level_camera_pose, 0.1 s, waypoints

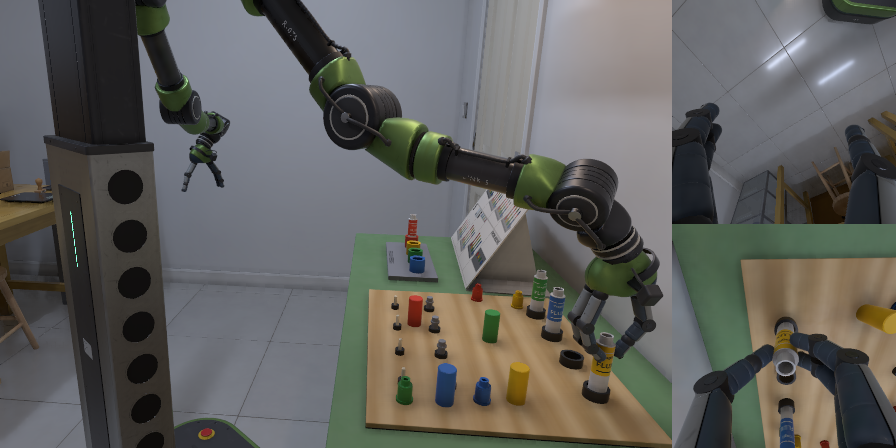R 399 342 614, 0 100 0, -100 0 0, 16, tips 0 -17 145, 12 15 147, -12 17 147. L -490 334 1743, 0 100 0, -70 0 -71, 126, tips 0 75 145, 12 -74 147, -12 -74 147. Base. Camera 433, 1 26 97, 100 -2 0
R600586403500600500400500500016t500500500i500500500m500500500 L378583686500600500430500429126t500500500i500500500m500500500 B500500500

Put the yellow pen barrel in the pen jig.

R597577413500600500400500500002t500509497i500493497m500493497
